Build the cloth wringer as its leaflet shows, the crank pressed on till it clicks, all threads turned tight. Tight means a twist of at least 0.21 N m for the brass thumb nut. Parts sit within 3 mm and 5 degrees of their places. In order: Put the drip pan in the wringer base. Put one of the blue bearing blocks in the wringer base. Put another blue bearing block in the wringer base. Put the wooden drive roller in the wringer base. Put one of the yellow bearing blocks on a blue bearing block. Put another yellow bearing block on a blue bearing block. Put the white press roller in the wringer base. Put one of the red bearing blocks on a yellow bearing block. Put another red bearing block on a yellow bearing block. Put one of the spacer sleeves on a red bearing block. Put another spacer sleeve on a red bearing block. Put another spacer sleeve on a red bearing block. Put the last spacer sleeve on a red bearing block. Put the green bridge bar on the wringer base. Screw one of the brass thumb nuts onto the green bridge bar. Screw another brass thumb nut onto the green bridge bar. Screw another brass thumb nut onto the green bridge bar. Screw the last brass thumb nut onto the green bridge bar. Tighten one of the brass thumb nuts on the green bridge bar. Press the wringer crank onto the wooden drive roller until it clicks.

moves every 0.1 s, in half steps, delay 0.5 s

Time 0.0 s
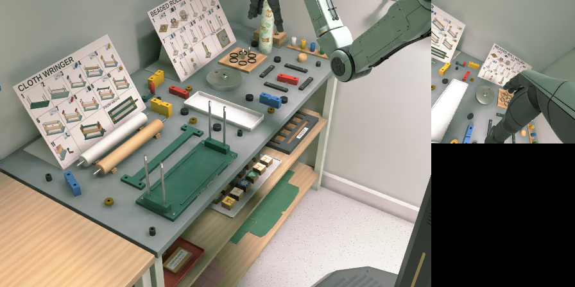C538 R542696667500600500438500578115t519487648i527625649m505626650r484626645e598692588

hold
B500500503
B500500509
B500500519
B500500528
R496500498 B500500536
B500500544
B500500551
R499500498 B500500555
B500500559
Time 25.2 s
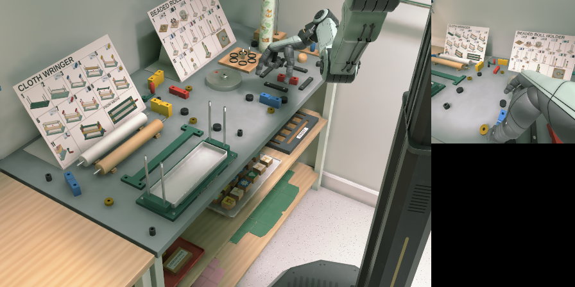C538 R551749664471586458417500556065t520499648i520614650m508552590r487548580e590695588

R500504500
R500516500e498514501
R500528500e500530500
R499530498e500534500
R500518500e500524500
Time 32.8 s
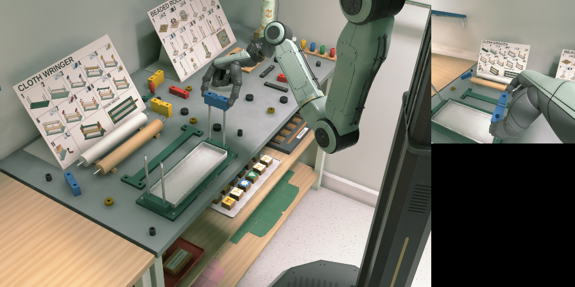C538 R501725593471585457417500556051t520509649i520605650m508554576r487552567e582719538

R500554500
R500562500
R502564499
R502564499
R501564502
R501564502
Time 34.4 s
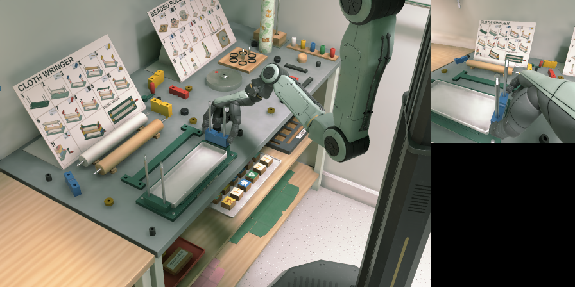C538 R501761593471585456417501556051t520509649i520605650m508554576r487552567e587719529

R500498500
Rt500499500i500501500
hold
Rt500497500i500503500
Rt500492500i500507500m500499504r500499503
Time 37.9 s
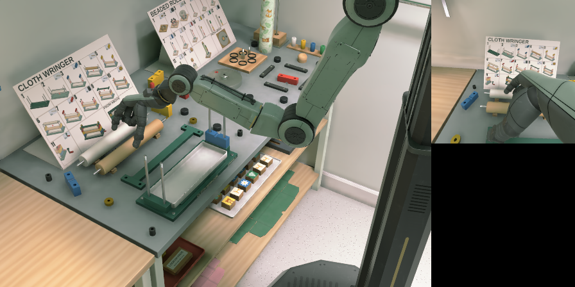C538 R429741565462586467435501576065t520498649i519614650m508552589r487548579e555714540

R435532476500508500500
R441532476501508502500
R452538480
R464542486502504499500
R482532494
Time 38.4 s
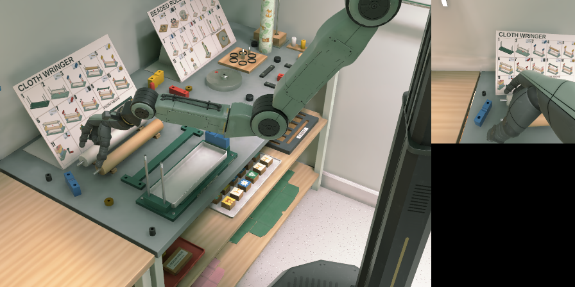C538 R403750555458586471443500582065t520498649i519614650m508552589r487548579e535706538

hold
hold
hold
R502516499500500503500
R503534497
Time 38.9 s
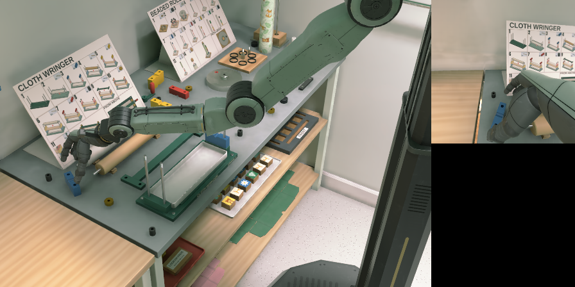C538 R390760550457586473447500585065t520498649i519614650m508552589r487548579e518694536

R503540497
R500536500500502500500
R501532502
R500522500
R500512500
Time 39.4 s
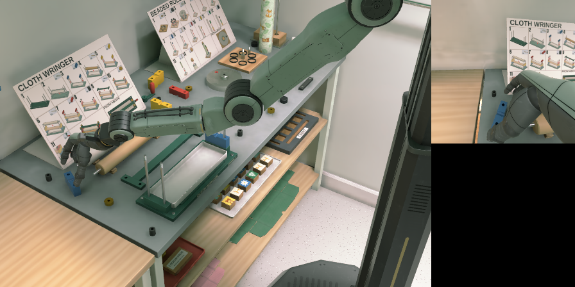C538 R390763550456586473447500585065t520498649i519614650m508552589r487548579e517692536

hold
hold
hold
Rt500503500i500497500
Rt500505500i500495500
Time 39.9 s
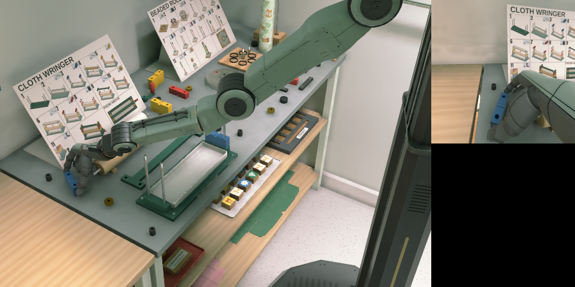C538 R390771550456586473448500585065t520498649i519614650m508552589r487548579e512688536

hold
Rt500504500i500495500
Rt500504500i500495500
Rt500504500i500495500
Rt500504500i500495500
Rt500502500i500498500
Rt500507500i501492500m500500498r500501498
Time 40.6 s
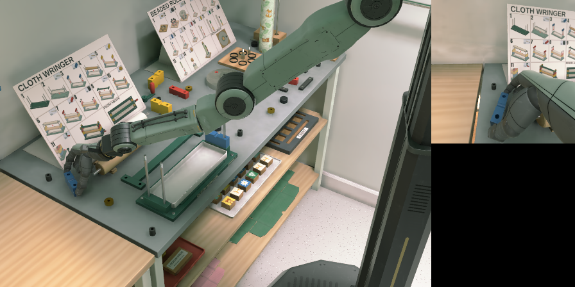C538 R390771550456586473448500585058t520503649i520609650m508552589r487548579e511687536

Rt500513500i501487500m500500496r500500496
Rt500516500i501485500
Rt500517499i501483499m500500496r500500496
Rm500500496r500500497
Rm500500496r500500497
Rt501517500m500500496r500501497
R500496500e503496500
R502482499m500500496r500501497e503484500
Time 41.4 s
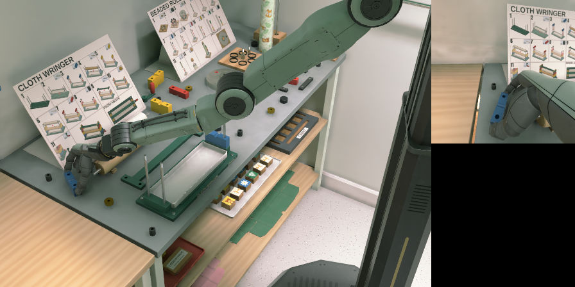C538 R390771550456586473448500585051t520507649i520603650m508552586r487548576e511687536

R502464499e503468500
R501454502m500501497r500501497e503462500
R501454502e506464500
R501462502e500460500
R500476500m500501500r500502499e494464500
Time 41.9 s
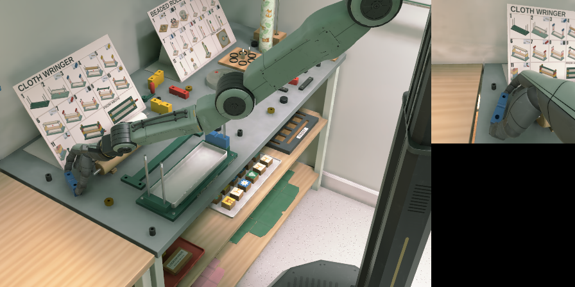C538 R390771550456586473448500585051t519507649i519603650m508552580r487549571e511687536

hold
hold
hold
hold
hold
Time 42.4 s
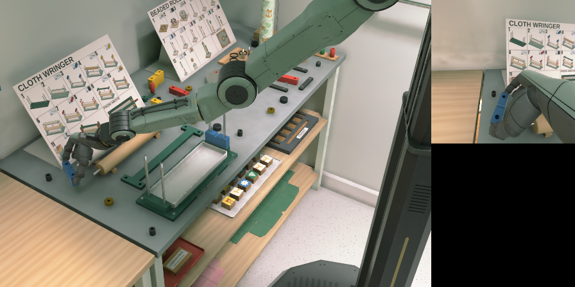C538 R390760550456586474448500586052t519507649i519603650m508553576r487550568e512677536

R502478499500498500500
R502458499500496500500
R509450498498494501500
R516448494498494501500
R520448493500494500500
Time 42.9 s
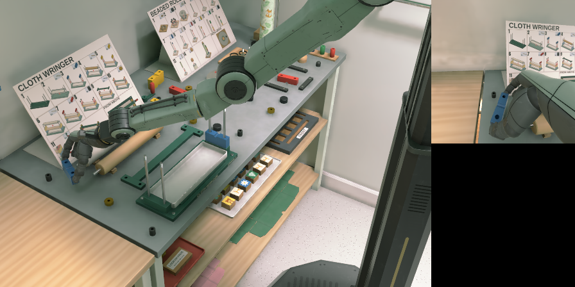C538 R390759550456586473448500586052t519507649i519603650m508554576r487552567e512675536

R524446491500492500500
R534448487500490500500
R544448484500490500500
R555448482500490500500
R567452477500488500500
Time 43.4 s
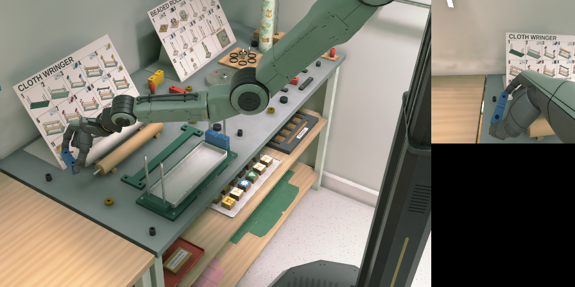C538 R393747549457586471445500583052t519507649i519603650m508554576r487552567e520683536

R575458474500488500500
R582462470499488498500
R586466469499488498500t502517499
R588470468499486498500
R591474468499486498500
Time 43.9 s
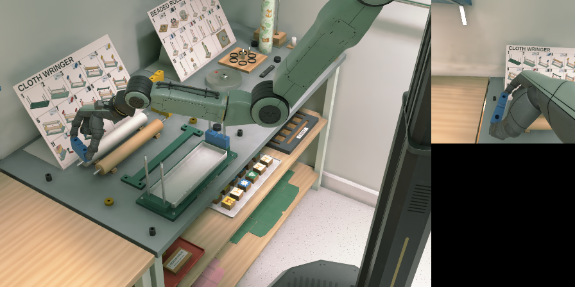C538 R405733545459586468438499578052t519507649i519603650m508554576r487552567e534693535

R591474468500486500500
R591476468499486498500
R591484468499484498500
R582494473499482498500
R561510480499484498500
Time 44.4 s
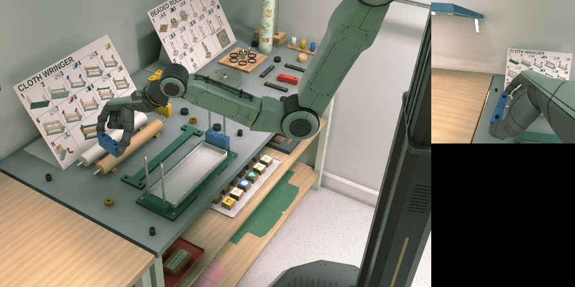C538 R429723536463586464429499570052t520507649i519603650m508554576r487552567e554702533

R537518488497486500500
R515512496
R503504500
hold
hold
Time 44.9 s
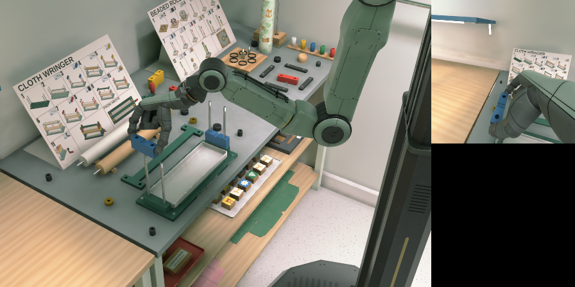C538 R453718527469586459420499559052t520507649i519603650m508554576r487552567e575707531

R500500500503500497500
R497502500509500492500
R496504498511500491500
R497506500
R498508501
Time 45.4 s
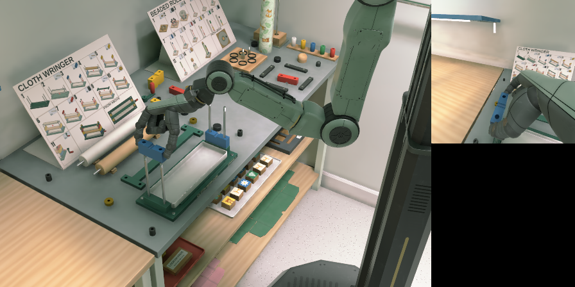C538 R457720526471585457417500556052t520507649i519603650m508554576r487552567e580707531

R501508502502500499500
R503508500
R500508500
R499510498
R499512498500500500500
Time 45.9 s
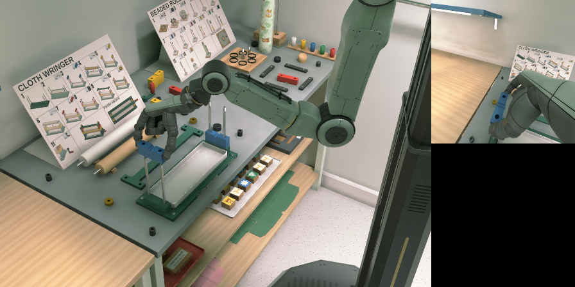C538 R456722526475589462417500556052t520507649i519603650m508554576r487552567e577707531

R500500500
Rt499517500i501485500
hold
hold
hold
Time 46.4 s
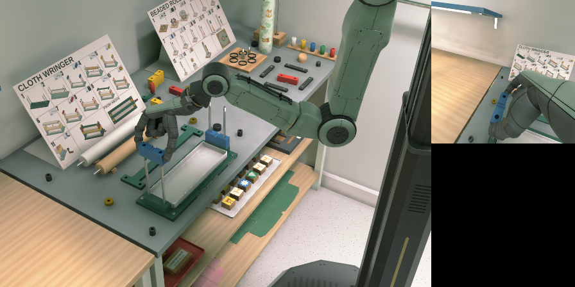C538 R456723527475589462417500556052t521507649i520602650m508554576r487552567e578707531

hold
R499492498
R499484496
R500486497498500501500
R500494500
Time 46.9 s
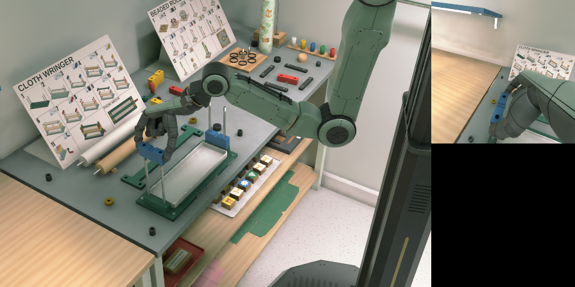C538 R456723527475589462417500556052t520507649i519603650m508554576r487552567e577707531

hold
hold
R500500500499500498500
R500502500
R501504502
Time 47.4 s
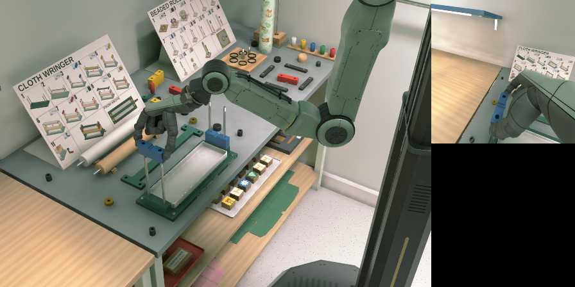C538 R456721526475589462417500556052t520508649i519603650m508554576r487552567e577707531

R501508502
R500508500
R500508500
R500510500
R500510500
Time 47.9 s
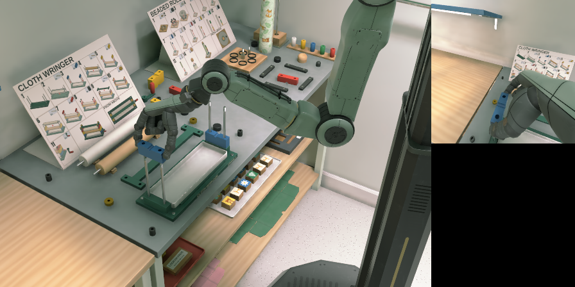C538 R456721526475589461417501556052t520508649i519603650m508554576r487552567e576707531

R500506500
R501502502
hold
hold
hold
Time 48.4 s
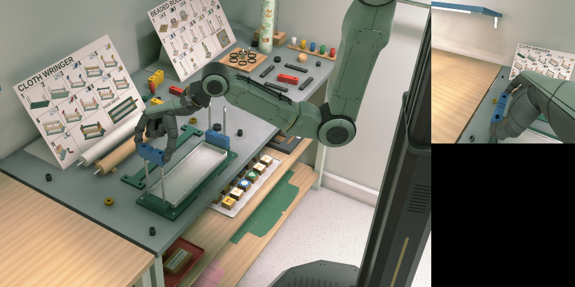C538 R456724526475589461417501556052t520508649i519603650m508554576r487552567e577707531

R500518500
R500540500
R500556500
R501562502
R503564500
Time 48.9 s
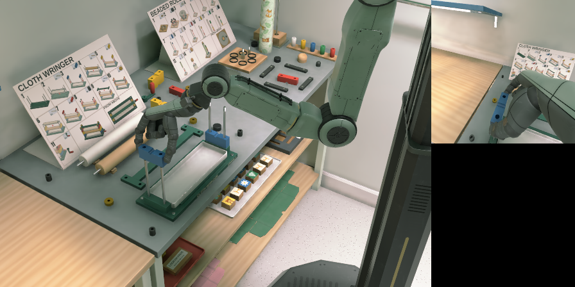C538 R456724526475589461417501556052t520508649i519603650m508554576r487552567e578707531

R502564499
R500566500
R501564502
R501562502
R501558502
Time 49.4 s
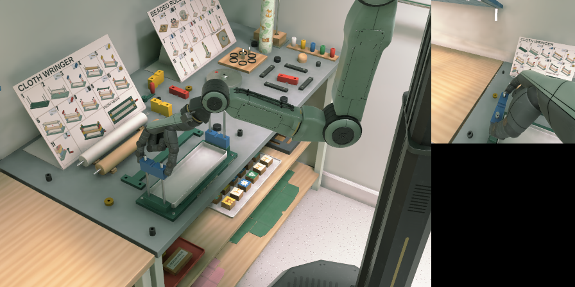C538 R456737526475589461417501555052t520508649i519603650m508554576r487552567e581707531

R501546502
R500530500
R500512500
hold
hold
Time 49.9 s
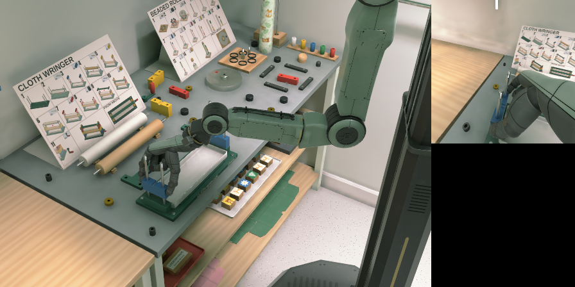C538 R456756526475589461417501555052t520508649i519603650m508554576r487552567e584707531

R500500500
Rt501513500i501487500
R500498500t500504500i500496500
Rt500499500i500501500
R500496500
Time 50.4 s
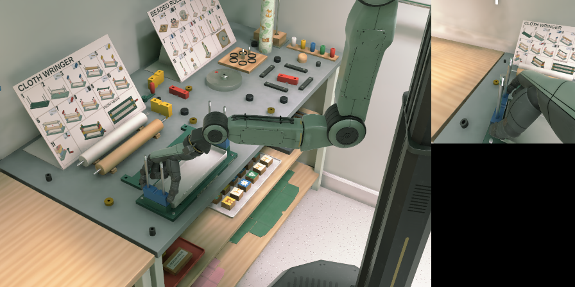C538 R456761526475589461417501556052t520508649i519603650m508554576r487552567e584707531

R501492502t500499500i500501500
R504480505
R505468506t500497500i500503500
R505462509t500494500i500507500m500499504r500498504
R505462509t500493500i500508500m500500507r500498506
R504476505m500500507r500499506
R501492502t500498500m500500507r500499507
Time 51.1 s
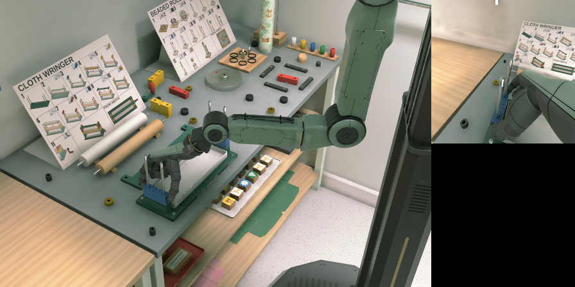C538 R456760526475589461417501556055t519506649i519605650m508554576r487552567e584707531

Rm500499506r500499506
Rm500499505r500498505
hold
Rt500499500i502502500m499500506
Rt500496500i505506500m499502524
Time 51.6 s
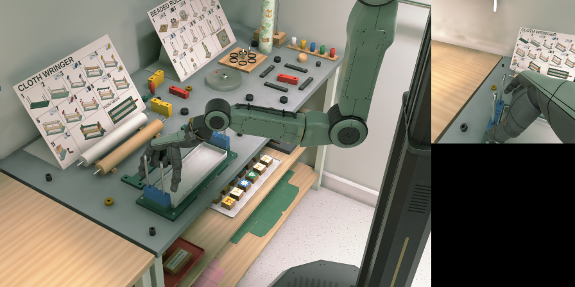C538 R458751528475589462417501556066t519498649i519613650m508554582r487550572e585707531

Rt500492500i507509500m498526549
Rt500491499i508508499m500564551
Ri507505499m501561532
Rm502544509
Rm501519500
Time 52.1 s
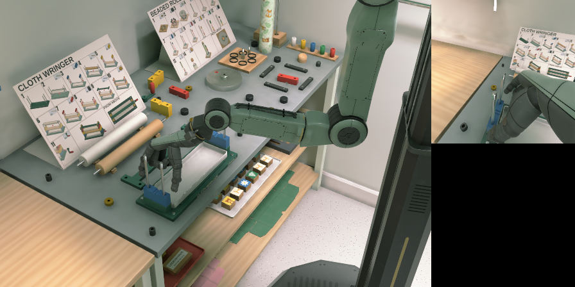C538 R458751528475589461417501556067t519498649i520614650m508552591r487548579e585707531

hold
R498498501t500501500i500495501m501497500
R493490514503500497500t500504501i500492501m500492500
R485482531506500498500t500507501i500490501m500489500
R474486556512500498500t500510501i500490500m500489500
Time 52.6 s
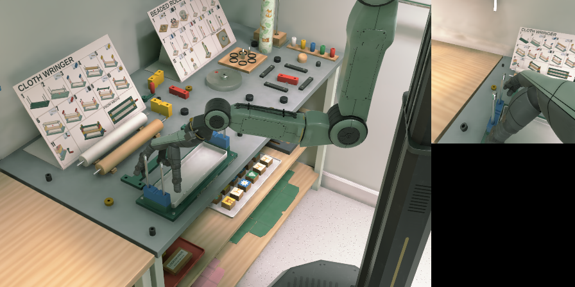C538 R458751528475589461417501556115t519488648i531625649m507617650r487548579e585707531

R465494574517502496500t500511500i500490500m500489500
R462500582519502495500t500511500i500490500m500489500
R462506582519502495500t500510500i500490500m500490500
R462508582519502495500t500510500i500489500m500490500
R462508582520502493500t500510500i500491500m500495500
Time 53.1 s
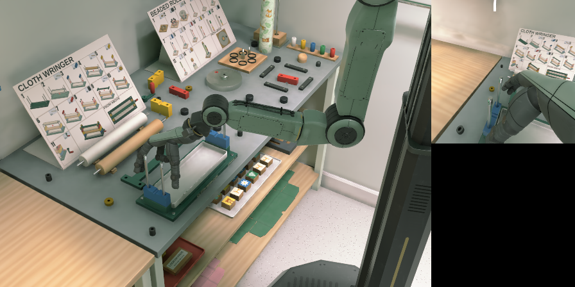C538 R456749532476590463417500556106t519492649i531617650m508617650r487548579e583707531

R462510582522502495500t500509500i500496500m500495500
R463510581520502496500t500503500i500498500
R463512581520502496500t500503500
R463516581520502496500t500501500i500498500
R463520581519504495500t500506499i500495499m500496499r500501498
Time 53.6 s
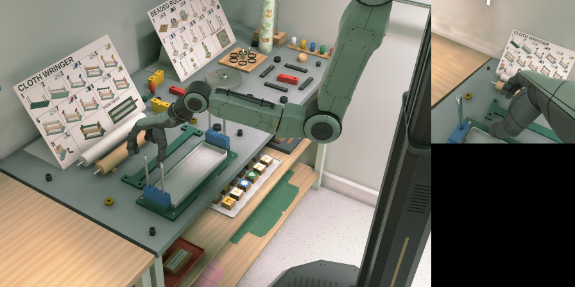C538 R446750554480596479417495556072t519509649i531600650m508600650r487548579e568706535

R464522575517504496500t500501500i500499500m500499500r500500501
R473526554514502498500i500501500r500500501
R484526534510502499500
R493516516m500501500
R498504504503500500500
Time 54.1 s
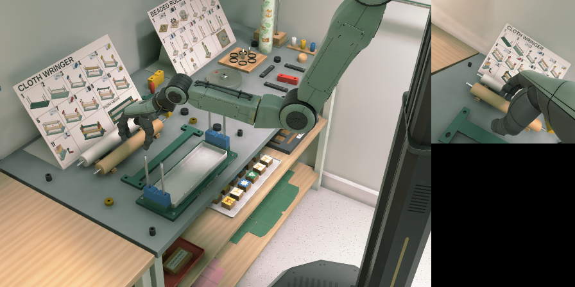C538 R436754578485599497418489556059t519517649i531595650m508595650r487548579e554701541

hold
hold
R502516499
R503534497
R502540499
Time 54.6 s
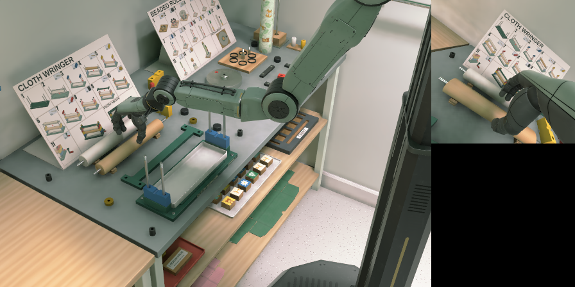C538 R429760592488599508419486556057t519518649i531594650m508594650r487548580e544697546

R500538500501500502500
R500532500
R500524497
R502512499
hold
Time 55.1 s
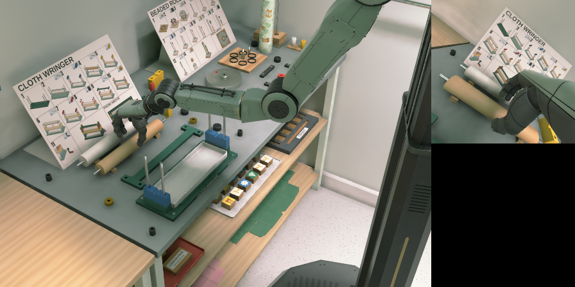C538 R430764592488599508418486556057t519518649i531594650m508594650r487548580e544697546

R500502500
hold
Rt500502500i500498500m500499500
Rt500505500i500495500m500496500
Rt500505500i500495500m500496500
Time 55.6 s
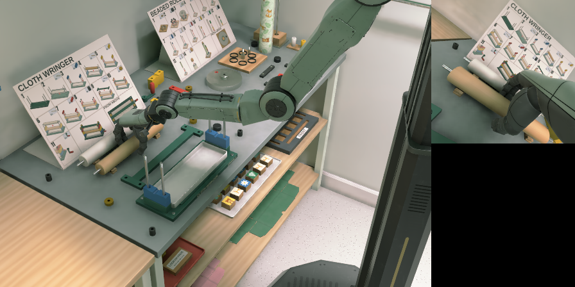C538 R430771592487599509419485556057t519518649i531594650m508594650r487548580e542696546

Rt500505500i500495500m500496500
Rt500505500i500501500m501500500
Rt500504500i500501500m500501500
Rt500504500
Rt500505500
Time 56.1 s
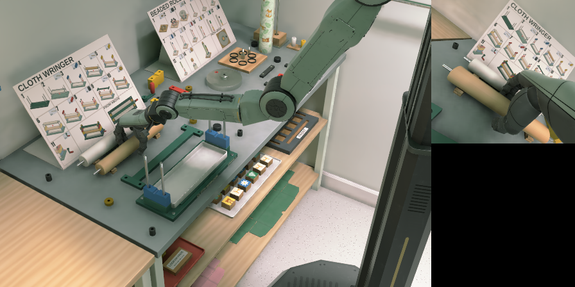C538 R430771592487599509419485556051t519521649i531591650m508591650r487548580e542696546

Rt500505500
Rt500505500
Rt500500499i500499500
Rt501512497i499492499m500493499r500500498
Rt502525492i499486497m500487496r500500496
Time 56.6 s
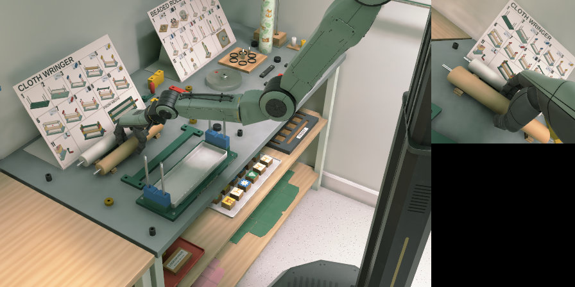C538 R430771592488599509419485556045t520527649i531591650m508591650r487548580e542696546

Rt503534488i498482496m500483495
Rr500500496
Ri498482496r500500497
Rr500500497
Rr500501497
hold
Rr500501497
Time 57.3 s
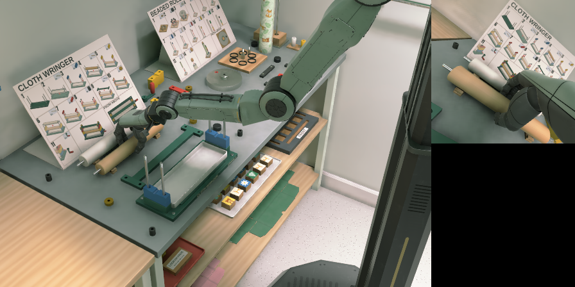C538 R430771592488599509419485556037t520532648i531589650m508589649r487548576e542696546

hold
Rr500501497
R500496500
hold
Rm499484495r499501499
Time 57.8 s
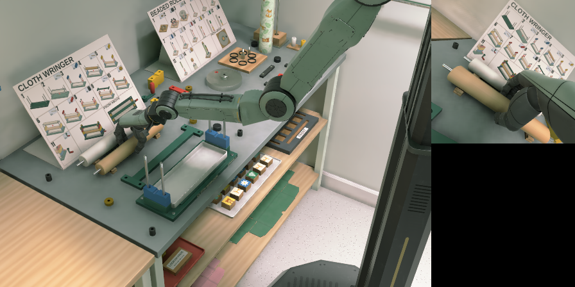C538 R430771592488599509419485556037t520533648i531589650m508589649r487549571e542696546

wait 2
R502474499
R506448498
R515426490499500498500
R527414480
R542416470497500497500
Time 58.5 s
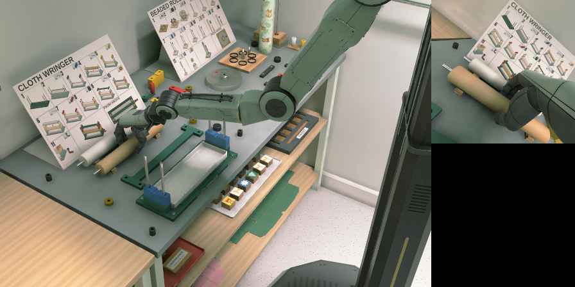C538 R430771592488599509419485556037t519533648i531589650m508589649r486551567e542696546

R556424461496500495500
R564432454498500494500
R565436453498498494500
R568436453496498493500
R568436453495500494500
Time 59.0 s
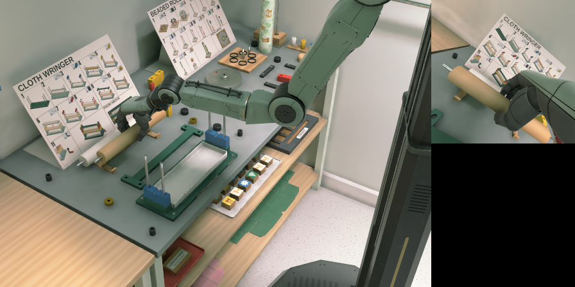C538 R434755589488599508419486556037t519533648i531589650m508589649r486551567e548699544

R567438452495500494500
R567438452496498493500
R567436452496498493500
R567440452496500493500
R568468453496500493500
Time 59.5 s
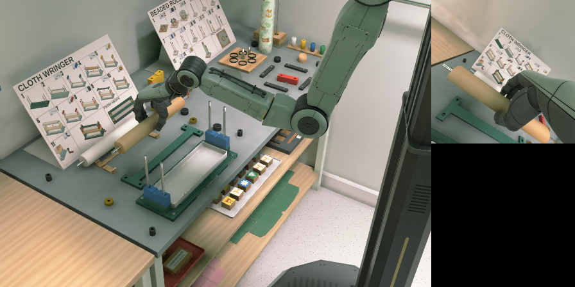C538 R452737576493600505418491556037t519533648i531589650m508589649r486551567e563704538

R565502456495500494500
R544546468
R518580487
R503598497
R500600500499500498500
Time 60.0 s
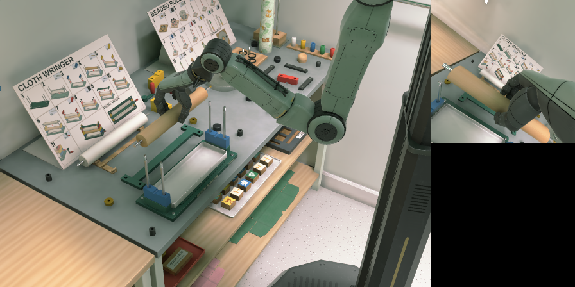C538 R471721563497600502417496556037t519533648i531589650m508589649r486551567e573706534

R500584500
R502562499
R503534500
hold
hold
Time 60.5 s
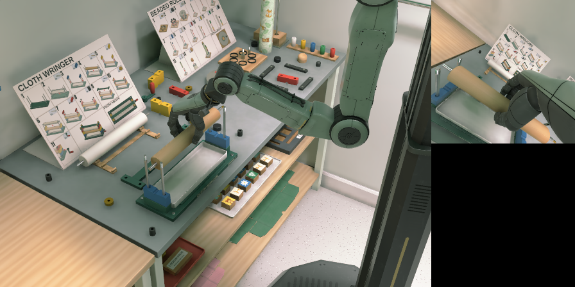C538 R479739558500600500417500556037t519533648i531589650m508589649r486551567e587707531

hold
hold
R500498500
R500500500502498499500
R500502500
R500506500
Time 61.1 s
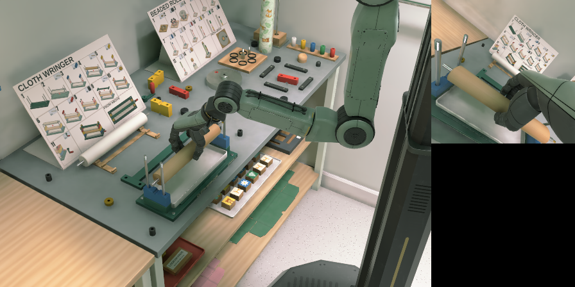C538 R479751558500600500417500556037t519533648i531589650m508589649r486551567e590707530

R500508500
R500506500
R500506500
R500506500
R501506502
R501506502
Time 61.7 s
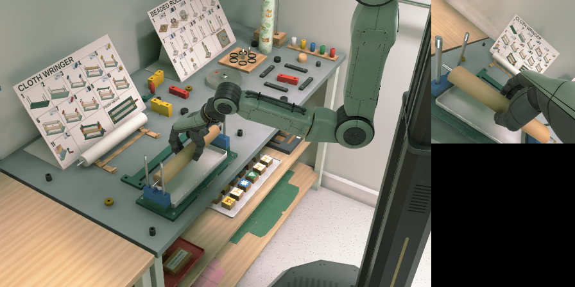C538 R479753558501600500417500555037t519533648i531589650m508589649r486551567e590707530

R502506499
R502506499
R500506500
R500506500
R500506500
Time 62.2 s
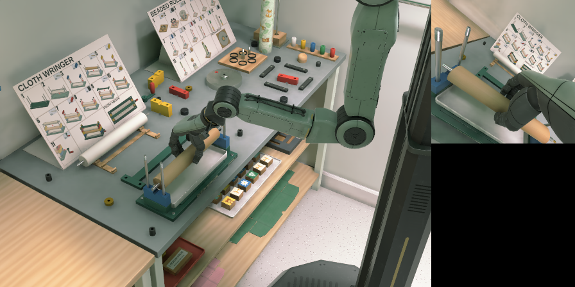C538 R479755558501600500417500555037t519533648i531589650m508589649r486551567e590707530

R500508500
hold
hold
Rt503528491i499485497m499486496
Rt501512497i500494499m500494499
